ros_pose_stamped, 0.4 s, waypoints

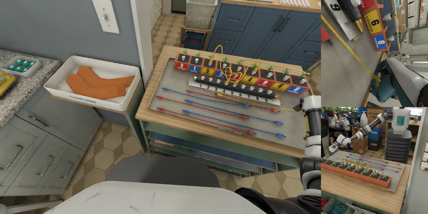R 437 -739 47, -17 -52 -83, 97 -24 -5, 1, tips 18 35 106, 19 58 108, 7 45 63, -10 43 56, -22 42 51. Base. Head 3 57. Camera 69 -2 631, 53 3 -85, 6 -100 -1
pose: {position: {x: 0.4367, y: -0.7387, z: 0.0474}, orientation: {x: 0.751, y: 0.594, z: -0.241, w: 0.158}}
gripper: {position: 0.0015}
thumb: {thumb_x: 0.0178, thumb_y: 0.0348, thumb_z: 0.1057}
index: {index_x: 0.0186, index_y: 0.0576, index_z: 0.1077}
middle: {middle_x: 0.0066, middle_y: 0.0451, middle_z: 0.0627}
ring: {ring_x: -0.0104, ring_y: 0.0428, ring_z: 0.0558}
little: {little_x: -0.0220, little_y: 0.0420, little_z: 0.0510}
base: {forward: 0.0000, left: 0.0000, turn_left: 0.000}
head: {pan: 0.057, tilt: 0.994}

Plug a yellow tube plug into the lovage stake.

pose: {position: {x: 0.4515, y: -0.7140, z: 0.0842}, orientation: {x: 0.824, y: 0.545, z: -0.098, w: 0.122}}
gripper: {position: 0.0000}
thumb: {thumb_x: 0.0188, thumb_y: 0.0438, thumb_z: 0.1017}
index: {index_x: 0.0207, index_y: 0.0472, index_z: 0.1019}
middle: {middle_x: 0.0066, middle_y: 0.0448, middle_z: 0.0626}
ring: {ring_x: -0.0102, ring_y: 0.0422, ring_z: 0.0560}
little: {little_x: -0.0216, little_y: 0.0420, little_z: 0.0511}
